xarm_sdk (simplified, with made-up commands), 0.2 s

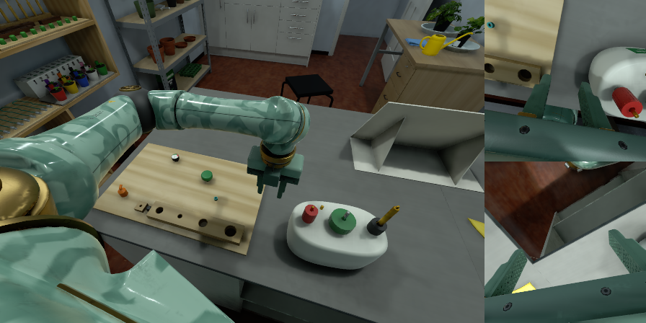R 305 -290 189, 0 0 -100, 0 100 0, 110. L 423 158 172, 0 0 -100, 31 -95 0, 38. Base. Head 35 47. Camera 141 46 598, 56 39 -74, 57 -82 0
right.set_servo_cartesian([305.2, -289.6, 188.8, 180.0, -0.1, -180.0])
right.set_gripper_position(850)
left.set_servo_cartesian([422.7, 157.5, 171.6, -179.9, -0.2, 18.2])
left.set_gripper_position(291)
base.move(0.0, 0.0, 0.0)
head.move(34.9, 47.3)

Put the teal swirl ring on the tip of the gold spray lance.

right.set_servo_cartesian([305.1, -289.5, 188.7, 180.0, 0.0, -180.0])
left.set_servo_cartesian([416.5, 201.7, 145.2, -179.9, -0.2, 24.2])
